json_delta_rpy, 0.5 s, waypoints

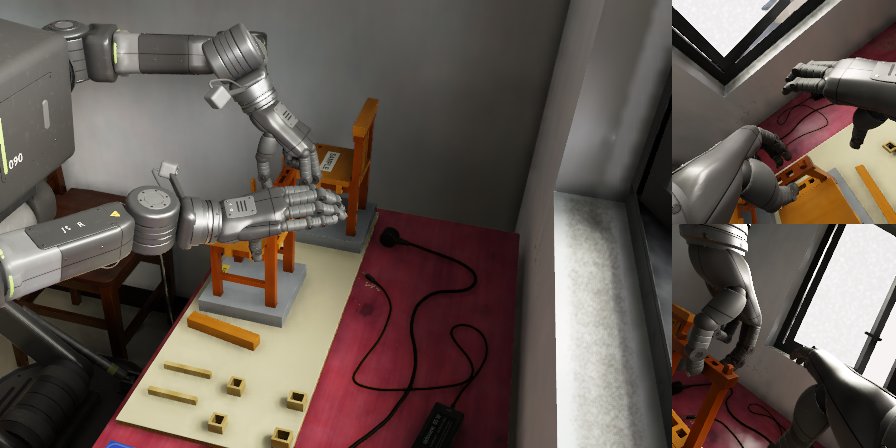R 594 -79 246, 49 48 -73, 72 24 65, 96, tips 15 -29 113, 21 122 113, 4 123 114, -13 123 111, -28 118 91. L 540 12 256, -8 -4 -100, -100 0 8, 31, tips 15 -23 125, 24 -69 125, 6 -70 125, -10 -40 66, -21 -39 60. Base. Camera 830 -885 841, -18 80 -57, 97 25 5

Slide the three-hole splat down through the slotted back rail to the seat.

{"right": {"position": {"x": 0.0, "y": -0.1, "z": -0.1}, "thumb": {"thumb_x": -0.2, "thumb_y": -0.2, "thumb_z": -0.6}, "index": {"index_x": -0.1, "index_y": -0.1, "index_z": 0.1}, "middle": {"middle_x": 0.0, "middle_y": 0.0, "middle_z": -0.1}, "ring": {"ring_x": 0.0, "ring_y": 0.1, "ring_z": -0.1}, "little": {"little_x": 0.0, "little_y": 1.0, "little_z": -0.9}}, "left": {"position": {"x": -13.0, "y": 33.5, "z": 30.9}, "grip": 0.23, "thumb": {"thumb_x": 0.1, "thumb_y": -7.7, "thumb_z": -0.9}, "index": {"index_x": 0.0, "index_y": 4.0, "index_z": 0.0}, "middle": {"middle_x": 0.0, "middle_y": 5.0, "middle_z": 0.0}, "ring": {"ring_x": -0.1, "ring_y": 0.0, "ring_z": 0.2}, "little": {"little_x": 0.3, "little_y": -0.1, "little_z": -0.4}}, "base": {"forward": 0.9, "left": -0.2, "turn_left": -0.1}}
